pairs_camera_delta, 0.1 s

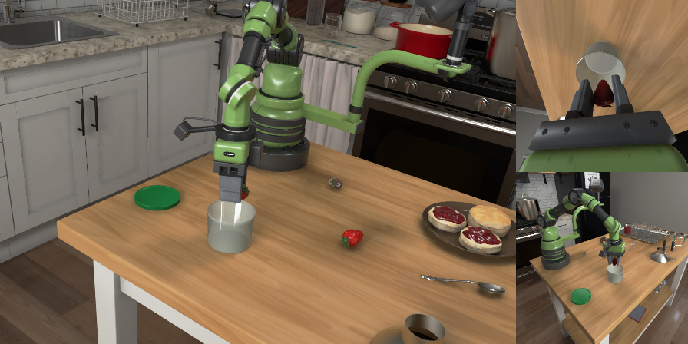R -45 32 935, -7 92 39, 16 -38 91, 31. Camera 547, 9 -90 -44

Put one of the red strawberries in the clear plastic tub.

position x=-2 y=+8 z=-1 rotation rx=+2.4 ry=+3.0 rz=+2.8 grip=-2
